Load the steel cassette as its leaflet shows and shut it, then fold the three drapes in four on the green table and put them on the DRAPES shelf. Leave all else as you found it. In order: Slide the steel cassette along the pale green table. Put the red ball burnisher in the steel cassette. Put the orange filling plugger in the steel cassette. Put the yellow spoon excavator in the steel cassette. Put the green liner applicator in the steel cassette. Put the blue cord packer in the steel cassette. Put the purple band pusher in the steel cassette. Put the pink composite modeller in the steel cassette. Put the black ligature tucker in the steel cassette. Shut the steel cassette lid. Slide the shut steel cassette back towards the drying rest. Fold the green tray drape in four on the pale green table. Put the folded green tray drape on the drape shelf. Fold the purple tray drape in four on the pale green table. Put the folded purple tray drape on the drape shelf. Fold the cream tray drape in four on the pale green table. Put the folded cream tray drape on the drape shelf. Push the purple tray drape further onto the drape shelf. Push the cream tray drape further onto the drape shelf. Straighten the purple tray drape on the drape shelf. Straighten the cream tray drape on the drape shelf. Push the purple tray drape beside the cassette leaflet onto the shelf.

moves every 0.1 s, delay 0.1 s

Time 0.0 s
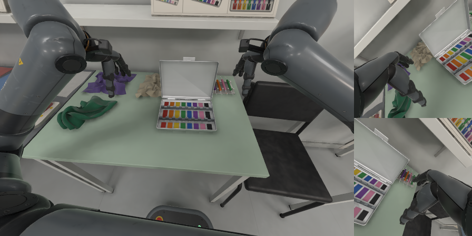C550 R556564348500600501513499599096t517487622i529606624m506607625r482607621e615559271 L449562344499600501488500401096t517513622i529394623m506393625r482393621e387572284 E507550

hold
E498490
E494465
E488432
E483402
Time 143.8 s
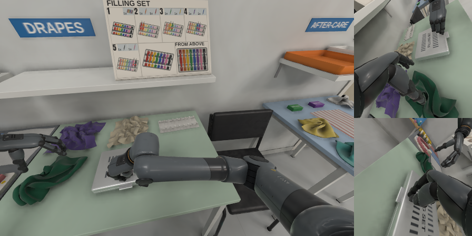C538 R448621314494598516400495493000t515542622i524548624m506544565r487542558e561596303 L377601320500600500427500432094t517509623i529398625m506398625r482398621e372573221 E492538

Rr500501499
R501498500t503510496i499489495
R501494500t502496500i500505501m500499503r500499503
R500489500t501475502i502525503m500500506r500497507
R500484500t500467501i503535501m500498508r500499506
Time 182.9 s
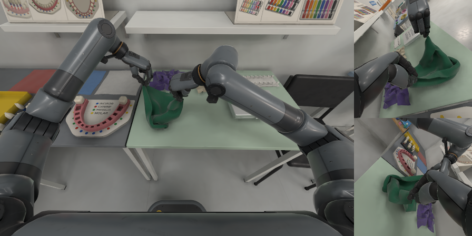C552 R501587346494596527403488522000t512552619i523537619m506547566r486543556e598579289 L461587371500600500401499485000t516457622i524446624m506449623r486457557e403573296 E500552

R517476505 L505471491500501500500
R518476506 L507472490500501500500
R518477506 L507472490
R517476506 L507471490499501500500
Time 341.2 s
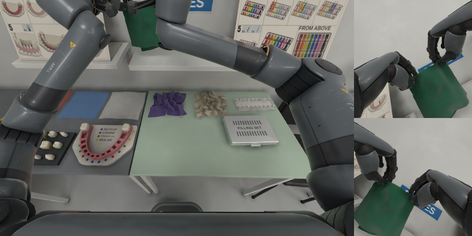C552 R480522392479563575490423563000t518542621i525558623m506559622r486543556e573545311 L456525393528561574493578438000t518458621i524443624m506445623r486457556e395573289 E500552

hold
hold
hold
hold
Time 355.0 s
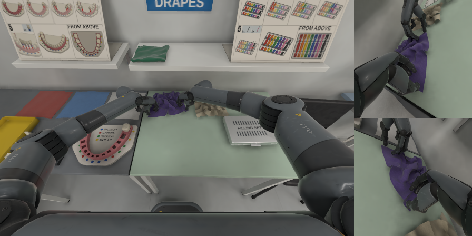C552 R509651393499600500424499565030t517524623i526570625m506571624r487541566e571569308 L458653384500600500428500431030t517476623i526430624m506430624r487460567e404585290 E500552

R500506500
R500502500 L500501500
hold
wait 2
L500500500
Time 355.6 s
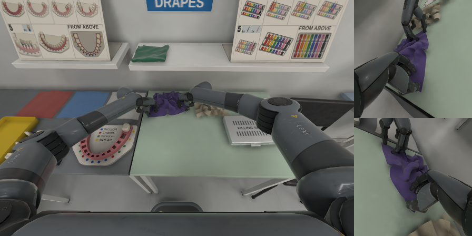C552 R509654394499600500424499565030t517524623i526570625m506570624r487541566e570571308 L458654384500600500428500431030t517476623i526430624m506430624r487460567e404585290 E500552

R500501500 L500501500
R500502500 L500502500
R500503500m500499500 L500503500
R500503499 L500504500
Li500499500
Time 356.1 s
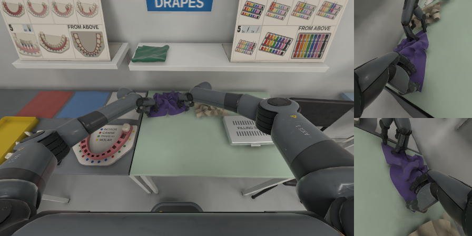C552 R509654394499600501424499565030t517524623i526570625m506570624r487541566e569571308 L458655384500600501428500431030t517476623i526430624m506430624r487460567e404586290 E500552

R500504500 L500505500
Lt500500501
L500504499
Rt501499500
Rm500501501
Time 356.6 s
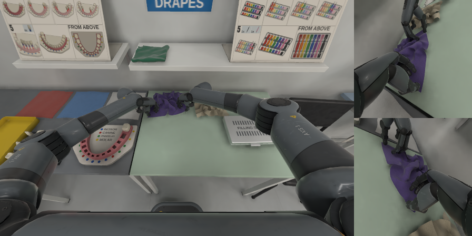C552 R509654394499600501424499565030t516524623i526570625m506569624r487541566e569571308 L458655384500600501428500431030t517476624i526430624m506430624r487460567e404586290 E500552

hold
Lt500501500
Rt501500501i500501500
L500505500499500500500
R501505500t500502500i500497500m500498500 L500505500498500501500t500498500i500502500m500503500
Rt500504499m500497499 Lt501496500i500501500m500501500
Rt501510498i500494499m500494498r500500498 Lt501490498i500504499m500504499r500500498
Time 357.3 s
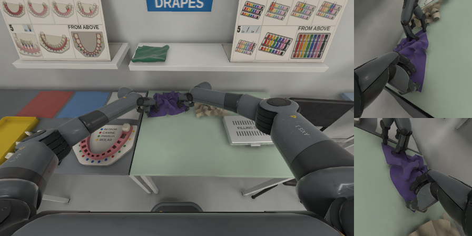C552 R509654394499600501424499565028t517524624i526569625m506569625r487541566e569571308 L458655385499600499428499431028t517476624i526430624m506431624r487460567e405585291 E500552

Rt501516496i499493498m500492497r500500497 Lt501485496i499507499m500506498r500500497
R500504500t501514496 Lt501486496m500506498
Rt501510497i500495499m500495499r500500497 Li500505499m500505498r500500497
Ri500497500r500500497 L498505499t501495499i500504500m500503500r500500497
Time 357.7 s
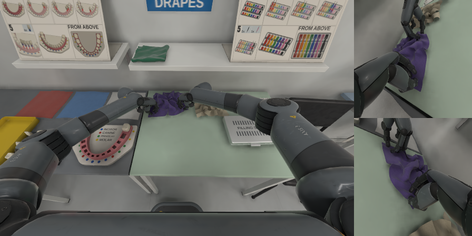C552 R509654394499600501424499565006t518539620i525562623m506561622r487541563e569571308 L458655384499600499428499431007t518461620i525437623m506437622r487460564e405585291 E500552

R501504500500500500500i500497500m500498500 Lt500497500i500503500m500503500r500500497
R500500500t500502500i500497500m500498500r500500497 L500500500500500500500t499510504i500496502m500497503r500500504
Rt500502500m500498500 Li500497502m500497502
Rt500503500i500497500m500497500r500501497 L500501501t499503502i500499501m500500501r500500504
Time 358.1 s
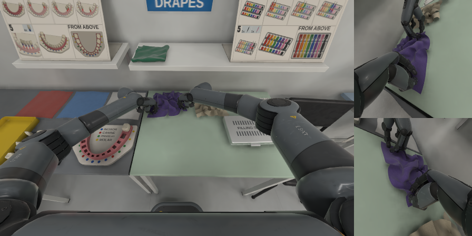C552 R509654394499600501424499565001t518541619i525559623m506558622r487541560e569571308 L458655384499600500428499431008t518463622i525438624m506438624r487460564e405585291 E500552

Rt500504499i500497499 Lt501491497i500504499m500505498r500499498
Ri500496499m500496499r500501498 Lt501485495i500506498m500507497r500500497
R500501501t500504499r500501499 Lt500504501i500500501m500500501r500500501
Rt500503499m500497499r500501499
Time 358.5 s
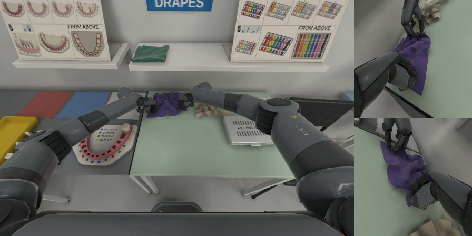C552 R509654394499600501424499565000t518542620i525558623m506557623r487542557e569571308 L458655384499600500428499431000t518456620i525442623m506443622r487459563e405585290 E500552

Rt500502500i500497500m500498500 Li500496502r500500503
Rt500500501i500498500m500499500 Li500496502
Rt499499501i500499500 Li500496501
Rt499498501 Li500496501
Rt499497501m500500501r500500501 Li500495501
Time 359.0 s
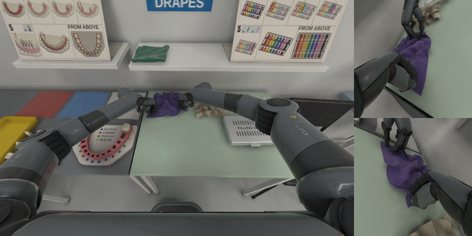C552 R509654394499600501424499565000t518540621i524557624m506557623r486543557e569571308 L458655384499600500428499431010t517467623i525440625m506440624r487460567e405585291 E500552

Ri500501500r500499502
Rt500497501i500501501m500501501r500499503
Rr500499504
Rt500497501i500501501r500499504 Li500496501
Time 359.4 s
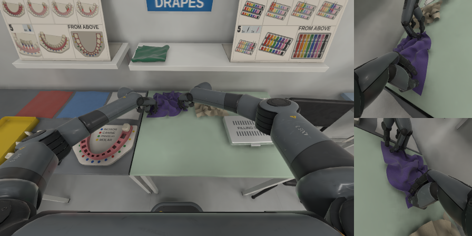C552 R509654394499600501424499565003t517538622i524558624m506557624r487542559e569571308 L458655385499600500428499431011t517467623i525439625m506439624r487460567e405585291 E500552

hold
Rr500499502
R500502500r500500502
Rr500500502
R500503500t500504499i500499499m500498499
Rt501509497i500496498m500496498r500500498
Rt501513496i500494498m500494497
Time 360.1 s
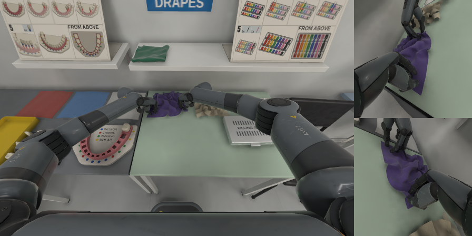C552 R509654394499600501424499565002t517538622i524557624m506556624r487541564e569571308 L458655385499600500428499431012t517467623i525439625m506439624r487460567e405585291 E500552

Rr500500497
Rr500500497
R500503500
Rm500495498r500501497
